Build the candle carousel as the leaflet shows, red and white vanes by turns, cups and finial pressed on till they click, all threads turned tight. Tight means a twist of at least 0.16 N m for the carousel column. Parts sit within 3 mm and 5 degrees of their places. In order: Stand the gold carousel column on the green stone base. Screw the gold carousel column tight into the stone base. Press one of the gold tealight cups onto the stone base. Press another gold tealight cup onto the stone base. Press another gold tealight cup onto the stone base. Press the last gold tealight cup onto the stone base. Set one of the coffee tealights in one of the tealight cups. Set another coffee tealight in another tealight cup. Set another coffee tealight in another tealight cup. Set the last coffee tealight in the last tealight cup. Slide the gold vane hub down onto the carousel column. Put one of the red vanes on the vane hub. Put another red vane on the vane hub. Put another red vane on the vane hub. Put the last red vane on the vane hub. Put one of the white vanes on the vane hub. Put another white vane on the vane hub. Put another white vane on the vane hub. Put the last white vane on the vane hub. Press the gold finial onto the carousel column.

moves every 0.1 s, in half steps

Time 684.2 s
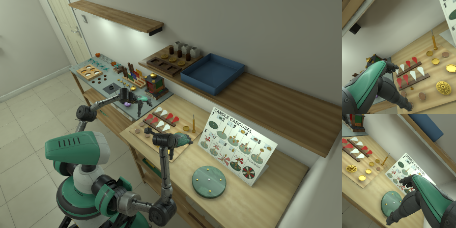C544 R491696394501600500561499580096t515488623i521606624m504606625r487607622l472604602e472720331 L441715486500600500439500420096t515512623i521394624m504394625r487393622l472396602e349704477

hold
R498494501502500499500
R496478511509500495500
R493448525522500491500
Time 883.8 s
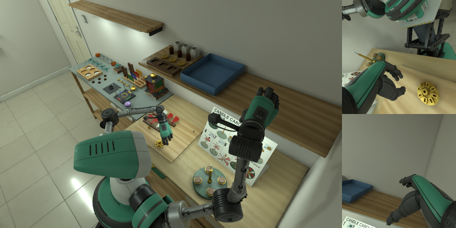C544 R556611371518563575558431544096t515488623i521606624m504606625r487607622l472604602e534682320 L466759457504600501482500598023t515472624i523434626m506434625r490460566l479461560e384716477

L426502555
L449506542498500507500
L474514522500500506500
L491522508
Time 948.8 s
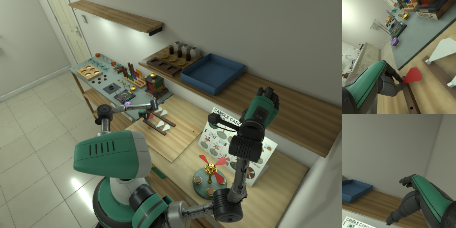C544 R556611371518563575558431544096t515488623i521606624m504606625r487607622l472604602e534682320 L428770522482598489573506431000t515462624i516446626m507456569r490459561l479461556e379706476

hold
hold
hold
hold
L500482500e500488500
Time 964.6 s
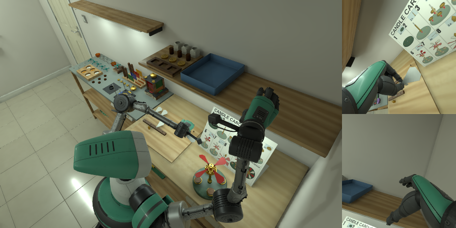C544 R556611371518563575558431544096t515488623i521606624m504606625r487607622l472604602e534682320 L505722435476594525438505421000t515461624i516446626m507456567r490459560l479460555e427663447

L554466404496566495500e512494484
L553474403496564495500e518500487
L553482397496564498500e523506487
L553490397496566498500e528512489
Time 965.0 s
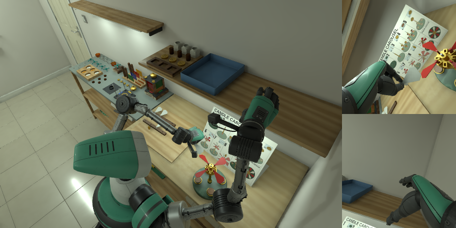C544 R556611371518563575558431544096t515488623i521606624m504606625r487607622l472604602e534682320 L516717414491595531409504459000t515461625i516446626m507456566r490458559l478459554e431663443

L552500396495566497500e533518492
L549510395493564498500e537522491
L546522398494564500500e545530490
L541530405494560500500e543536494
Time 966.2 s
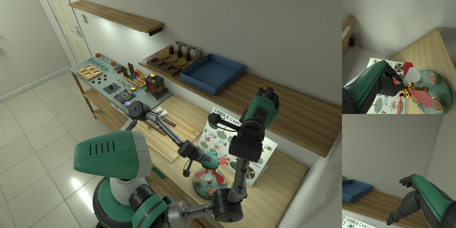C544 R556611371518563575558431544096t515488623i521606624m504606625r487607622l472604602e534682320 L531727382512596525405504530000t515461624i517446626m507456567r490458560l478459555e445674441

hold
hold
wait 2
L497504500504492489500
L493508498506484479500
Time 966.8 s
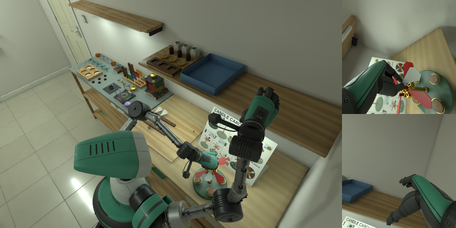C544 R557611371518564575558431544096t515488623i521606624m504606625r487607622l472604602e534682320 L531728382516595527404509526000t515461624i517446626m507456567r490458560l478459555e444673441

L495508497504488483500
L497506497
L500506500
L501508502
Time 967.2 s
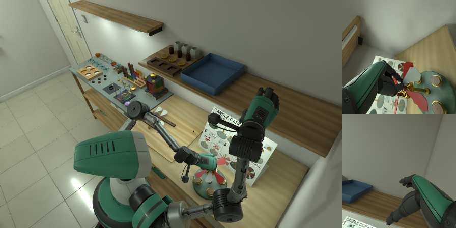C544 R556611371518563575558431544096t515488623i521606624m504606625r487607622l472604602e534682320 L531730382520594529403513522000t515461624i517446626m507456567r490458560l478459555e444671440

L500506500
L499504498
L499502498
hold
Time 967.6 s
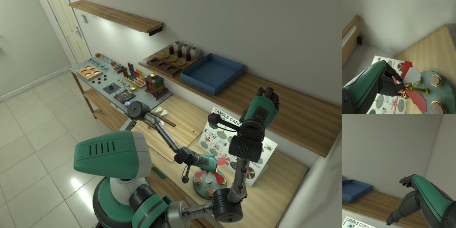C544 R556611371518563575558431544096t515488623i521606624m504606625r487607622l472604602e534682320 L531731382520594529403513523000t515461624i517446626m507456567r490458560l478459555e444672440

hold
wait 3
L499502498500500497500
L499506498503500495500
L499506498505500496500
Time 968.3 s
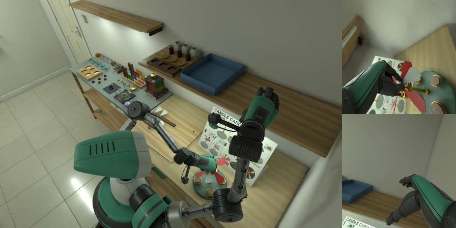C544 R556611371518563575558431544096t515488623i521606624m504606625r487607622l472604602e534682320 L531731382521593529404515523000t515461624i517446626m507456567r490458560l478459555e444672439

L499504498506500498500
L499502498
hold
hold
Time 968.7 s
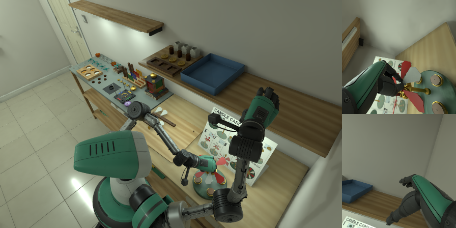C544 R556611371518563575558431544096t515488623i521606624m504606625r487607622l472604602e534682320 L531732382522592532404515523000t515461624i517446626m507456567r490458560l478459555e445671438

hold
hold
hold
L498500501t500498499i500503499
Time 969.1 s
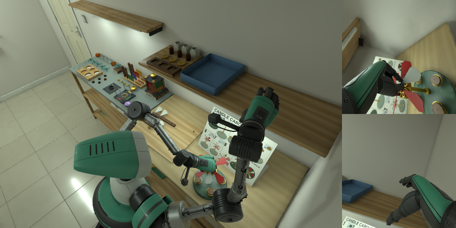C544 R556611371518563575558431544096t515488623i521606624m504606625r487607622l472604602e534682320 L531732382522592532404515523000t515461624i517446626m507456567r490458560l478459555e445671438

L498502501499500498500t501500500i500501500
Lt500501500i500499500
L499500498t500501500i500498500
L499498496t500502500i500498500
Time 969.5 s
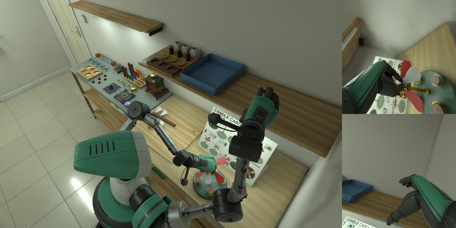C544 R556611371518564575558431544096t515488623i521606624m504606625r487607622l472604602e534682320 L530732382523592531404516523000t515463624i516445626m507456567r490458560l478459555e444671439

L498496494t500503500i500497500
L499492496i500496500m500500501r500500501l500500501
L497486497t500501500m500501503r500500502l500500502e495490497
L499472498i499498500m500502504e492486494
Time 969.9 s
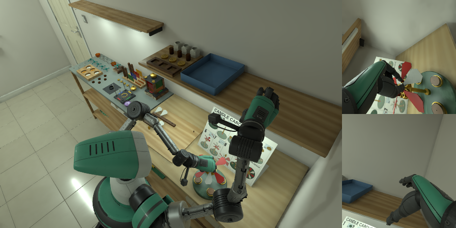C544 R557611371518563575558431544096t515488623i521606624m504606625r487607622l472604602e534682320 L530730381523592531404516523002t515465624i516441626m507456569r490458562l478459556e444670438

L499460498m500501504r500500502l500500502
L499456498r500500502
L500458500m500500502r500500502
L500474500m500499502l501500501
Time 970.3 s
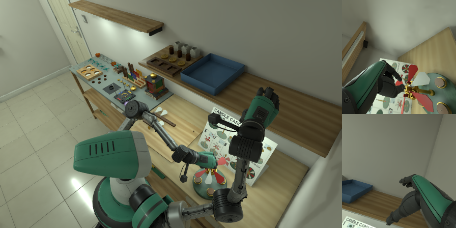C544 R556611371518563575558431544096t515488623i521606624m504606625r487607622l472604602e534682320 L530721381523592531404516523002t515465624i516441626m507457573r490458564l478459558e442668438

L500490500t500501500r500501501
Lr500501501
Ll500501501
L500502500r500501501
R496492498 Le499494498
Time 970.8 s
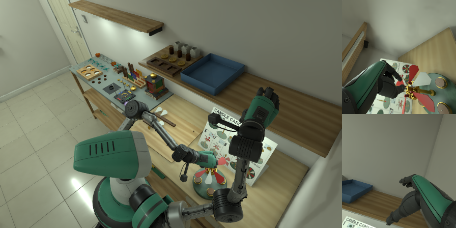C544 R556611371518564575558431544096t515488623i521606624m504606625r487607622l472604602e534682320 L530721381523592531404516523003t515466624i516441626m507456574r490460566l478460559e442668438

R495480497e495482515 L500502500l501501501e497486497
R495470497e493472522 Le498478494
R497468500e495470518 Le499474496
R500470500e495472512 L498500501e499474496
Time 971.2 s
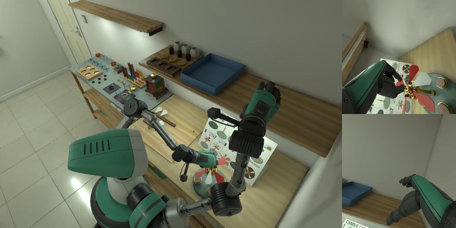C544 R556605371518563575558431544096t515488623i521606624m504606625r487607622l472604602e532676323 L530721381523592531404516523003t515466624i516441626m507456574r490460566l479461560e442664437

R501478502e495478512 L499500498e499478496
R504488505e496488514 L499500498e499486496
R504496505e498494513 L501500502
hold
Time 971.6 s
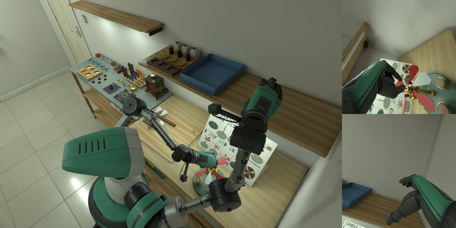C544 R556603371518564575558432544096t515488623i521606624m504606625r487607622l472604602e531673325 L530721381523592531404516523003t515466624i516441626m507456574r490460566l479461560e442660436

R501500502
hold
hold
L483504523500490500500
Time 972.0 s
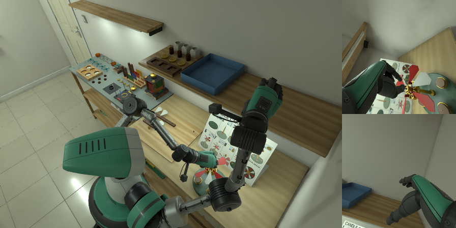C544 R557603371518563575558432544096t515488623i521606624m504606625r487607622l472604602e531673326 L530721381523592531404516522003t515466624i516441626m507456574r490460566l479461560e442661436

L467514553500476500500
L452518582501462502500e468484521
L444518600501450502500e462480520
L439518607500442503500e466486519
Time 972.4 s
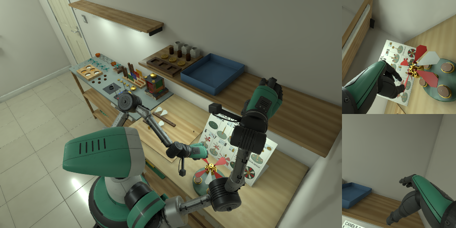C544 R556603371518563575558432544096t515488623i521606624m504606625r487607622l472604602e531673326 L519725400512592537402516492003t515466624i516441626m507456574r490460566l479461560e435658441

L441518608501436504500e472490517
L442518607501434504500e477492513
L442520607501434504500e481498514
L441522605501434504500e483502515
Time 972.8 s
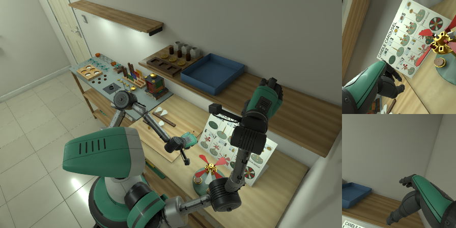C544 R557603371518563575558431544096t515488623i521606624m504606625r487607622l472604602e531673326 L506730422492592537416513448003t515466624i516441626m507456574r490460566l479461560e429657445

L441522603500432506500e488504516
L443524601500432506500e487508519
L440526601498434504500e486512523
L438530600498434504500e484518527
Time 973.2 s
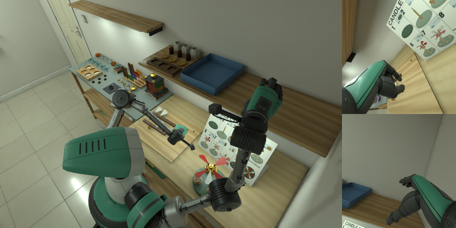C544 R557603371518563575558432544096t515488623i521606624m504606625r487607622l472604602e531673326 L493735443473592527449511414003t515466624i516441626m507456574r490460566l479461560e426659450

L440528601498434504500e485520529
L437532601498434504500e482524531
L434532601500434503500e478524533
L430534602498434504500e475530535
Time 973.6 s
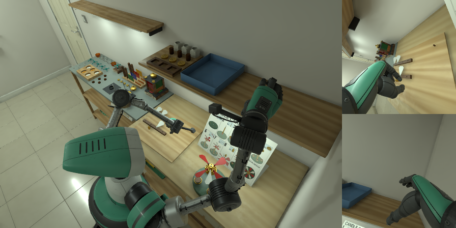C544 R557603371518563575558432544096t515488623i521606624m504606625r487607622l472604602e531673326 L479742464462592510495509400003t515466624i516441626m507456574r490460566l479461560e421663457

L428534603497434503500e472530535
L428538603498434501500
L427540602498436501500
L427542602497438500500
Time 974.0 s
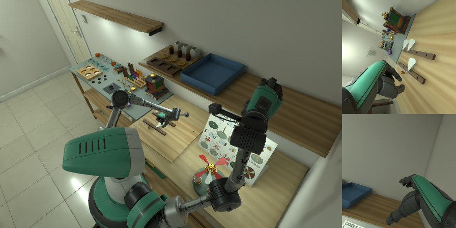C544 R557603371518563575558431544096t515488623i521606624m504606625r487607622l472604602e531673326 L463750485462592488542506410003t515466624i516441626m507456574r490460566l479461560e415671464

L429544597497442500500
L440548580498448501500
L454548559498456501500e493552522
L475542532500474500500
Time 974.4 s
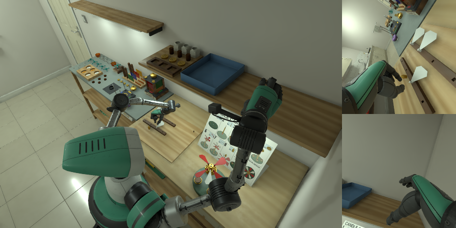C544 R556603371518564575558431544096t515488623i521606624m504606625r487607622l472604602e531673326 L452760501469591473572505431003t515466624i516441626m507456574r490460566l479461560e411682470

L492534512502490499500
L500518500
hold
hold
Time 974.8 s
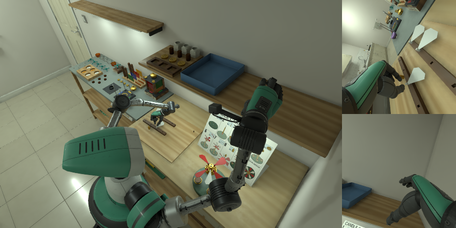C544 R557603371518563575558431544096t515488623i521606624m504606625r487607622l472604602e531673326 L451764501469591474573505432003t515466624i516441626m507456574r490460566l479461560e411685471

L500498500500500500500
hold
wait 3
L500514500e500514506
L500526500e499530508
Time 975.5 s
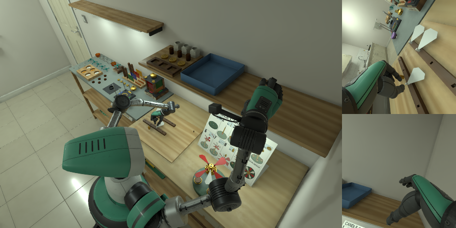C544 R556603371518563575558431544096t515488623i521606624m504606625r487607622l472604602e531673326 L452765501469591474573505432003t515466624i516441626m507456574r490460566l479461560e411686472

L499530498500500503500e504524505
L499524498e508512501
Le506506500
L499504498
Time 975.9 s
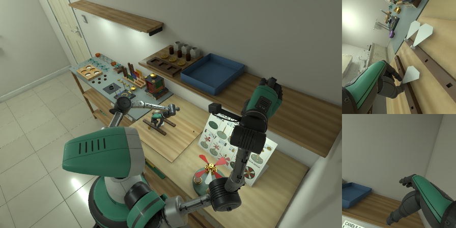C544 R557603371518564575558432544096t515488623i521606624m504606625r487607622l472604602e531673326 L451770501468591473573506432003t515466624i516441626m507456574r490460566l479461560e412690472

hold
hold
Lt500498500i501504500
Lt500495500i501506500
Li501506500
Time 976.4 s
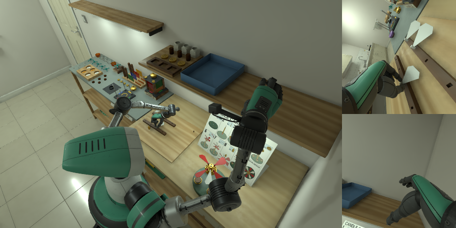C544 R557603371518563575558432544096t515488623i521606624m504606625r487607622l472604602e531673326 L451770501468591473573506432000t515464624i516443626m507456574r490460566l479461560e412690472

Lt500496500i501506499
Lt500499500i500503499
Lt500496499i501506498m500500499r500500499l500500499
Lm500500497r500500497l500500498
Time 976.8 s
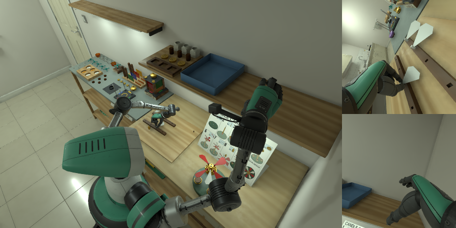C544 R556603371518563575558431544096t515488623i521606624m504606625r487607622l472604602e531673326 L451770501468591473573506432000t515462625i517447626m507456574r490460565l479461559e412690472

Lt500495498l501500497
Lm500500497r500500497
Lm500500497r500499498l501499498
Lr500499498
hold
Lt501495499i501506498m500500499r500499498l500499499
Lm500500499
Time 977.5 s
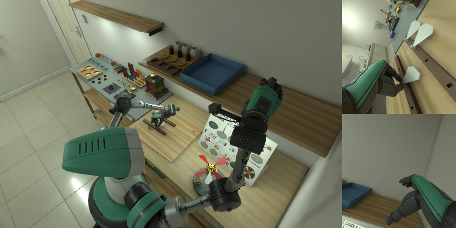C544 R556603371518563575558431544096t515488623i521606624m504606625r487607622l472604602e531673326 L451770501468591473573506432000t515462624i517447626m507456568r490459560l479459555e412690472

Ll500500499
Lm500500499l500500499
L500496500t500494498
L500482500
L500468500m500500499
L502466499500510500500r500500499
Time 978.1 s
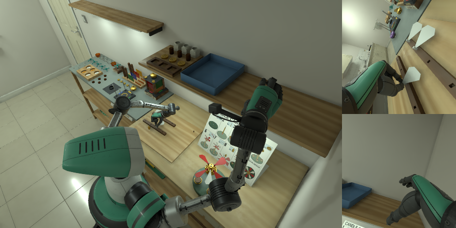C544 R557603371518564575558432544096t515488623i521606624m504606625r487607622l472604602e531673326 L451767501468591474573506432000t515462624i517447626m507456567r490459560l478459554e411688472

L503470495500522500500
L508472488502538499500t501496499
L514470480502552499500m500500501r500500501
L520468469500560497500e473466494
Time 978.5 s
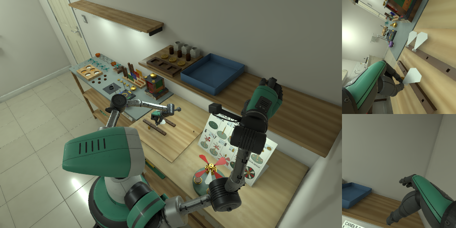C544 R557603371518563575558432544096t515488623i521606624m504606625r487607622l472604602e531673326 L453760499463591483553506415000t515462624i517447626m507456567r490459559l478459554e407683472

L525468459500562497500i500505499e474464491
L531468451500564497500e478466490
L536468444500564497500
L541466440500562497500e479486497
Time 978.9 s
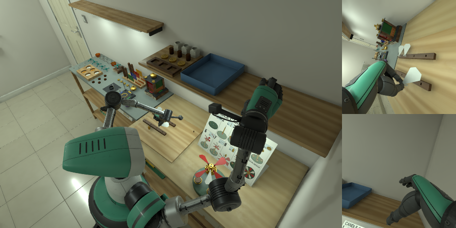C544 R556603371518563575558431544096t515488623i521606624m504606625r487607622l472604602e531673326 L459753490461592502508505400000t515462624i516447626m507456568r490459560l478459554e401676470

L541468437499562498500e480500502
L542466436499562498500
L544468435500562497500
L544468435499564496500
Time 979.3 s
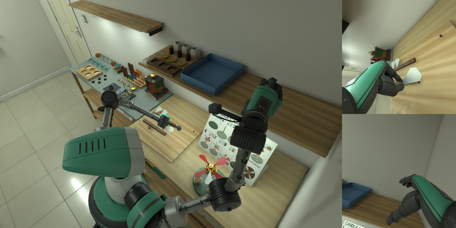C544 R556603371518563575558432544096t515488623i521606624m504606625r487607622l472604602e531673326 L469747477467593519463505407000t515462624i516447626m507456568r490459560l478459554e398675470

L543468433497564497500e483486493
L541468437499562498500e483484493
L539470439497562500500e483492496
L539472442496562498500t502494498i501505498e479500500
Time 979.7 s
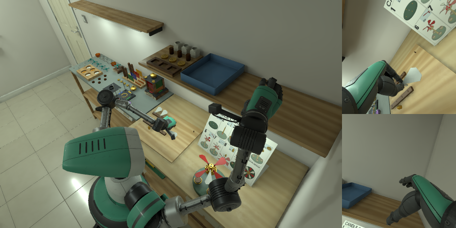C544 R556603371518563575558431544096t515488623i521606624m504606625r487607622l472604602e531673326 L478740463480593531425505435000t515462624i516447626m507456568r490459560l478459554e395672468

L538472443497564497500e477500499
L538472443499564498500t501493498i501506498m500500499r500499499
L536474444497562500500t501494498
L536474447497562500500
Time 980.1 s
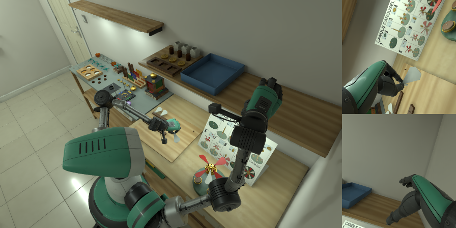C544 R556603371518563575558431544096t515488623i521606624m504606625r487607622l472604602e531673326 L487734451496593535403505476000t516461624i516447626m507456567r490458560l479459554e391672468

L537476449496564498500l500500499
L536476450496564498500e496504501
L536478450497562500500
L536476447497562500500
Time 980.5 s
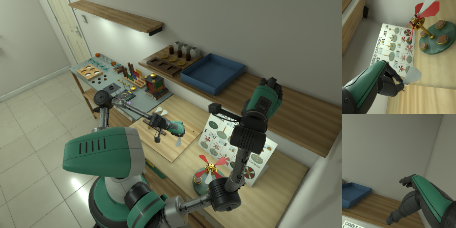C544 R556603371518564575558431544096t515488623i521606624m504606625r487607622l472604602e531673326 L495729439512594533403505523000t515462624i516447626m507456567r490458559l478459553e391673469

L537478446496564501500
L539478447496564501500
L539480447497562503500
L540482446498562501500
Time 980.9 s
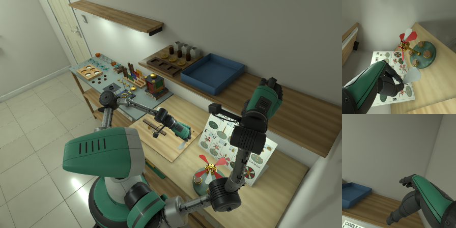C544 R556603371518564575558431544096t515488623i521606624m504606625r487607622l472604602e531673326 L503725427524594523423504564000t515462624i516447626m507456567r490458559l478460553e399676470

L542482442498564501500
L544484438498564501500e583528494
L544486435498564501500e590526484
L547488432498564501500e597526474
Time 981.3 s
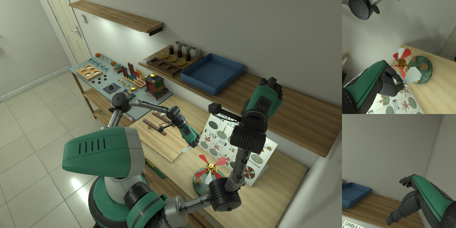C544 R556603371518563575558431544096t515488623i521606624m504606625r487607622l472604602e531673326 L513721413530595509461504592000t515462624i516447626m507456567r490458559l478460553e416681469

L549492428498564501500e604532461
L552498425500564500500e607532449
L550504427500562500500e605526434
L539520436500556500500e591528433
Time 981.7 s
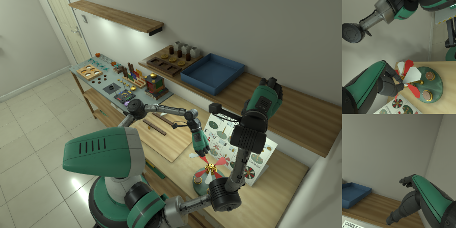C544 R557603371518564575558432544096t515488623i521606624m504606625r487607622l472604602e531673326 L523720397530595494507504600000t515462624i516447626m507456567r490458559l478460553e439687458

L530530452500546500500e570528441
L517532477502526499500e539520466
L505528493502510499500t500495499i501505498e512512489
L498518501t500496499l501500501
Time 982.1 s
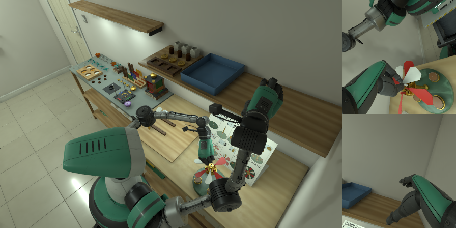C544 R557603371518563575558432544096t515488623i521606624m504606625r487607622l472604602e531673326 L528727390528595488529504596000t515462624i516447626m507456567r490458559l478460553e449692450

L498506501500500500500m500500501r500501501
hold
hold
hold
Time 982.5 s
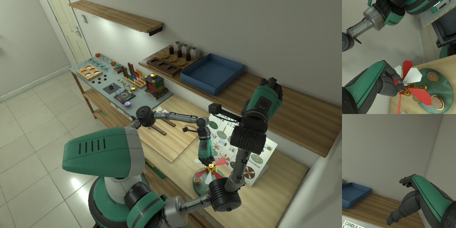C544 R557603371518563575558432544096t515488623i521606624m504606625r487607622l472604602e531673326 L528728390528595487529504596000t515462624i517447626m507456568r490459560l479460554e449692450

hold
hold
L496502498491494508500
L495506497482486513500
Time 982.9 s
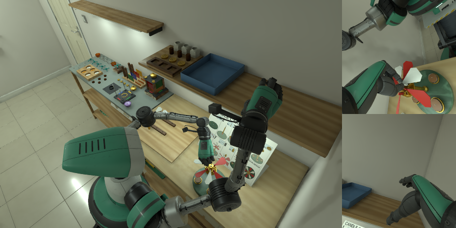C544 R556603371518563575558431544096t515488623i521606624m504606625r487607622l472604602e531673326 L527728390524596484526509596000t515462624i517447626m507456568r490459560l479460554e449693450

L496508498487488509500
L497506500
L498504501
L500506500
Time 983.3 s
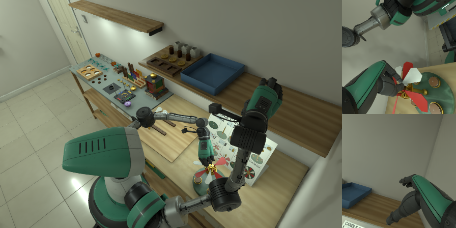C544 R556603371518563575558431544096t515488623i521606624m504606625r487607622l472604602e531673326 L526730390523596481522513597000t515462624i517447626m507456568r490459560l479460554e448696451

L500506500
L500506500
hold
Lt501495498i500504499
